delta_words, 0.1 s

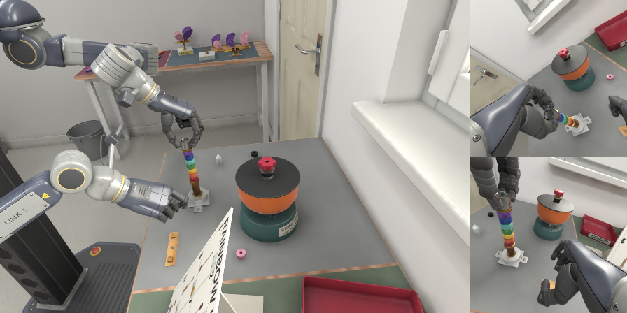R -208 492 490, 6 93 37, 99 -1 -13, 29, tips 16 17 107, 16 78 108, 6 44 74, -10 40 66, -22 39 60. L -159 378 604, 0 100 0, -98 0 -18, 23, tips 15 -27 124, 24 -65 125, 6 -65 126, -10 -40 66, -21 -39 60. Base. Camera 585, -5 58 81, 100 8 0

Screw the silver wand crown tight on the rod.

R right 0t500500500i501501501m500500500r500500500l500500500 L down 1 cw 7 close 17t501489497i500504499m500506497r500500499l500500499 B500500500
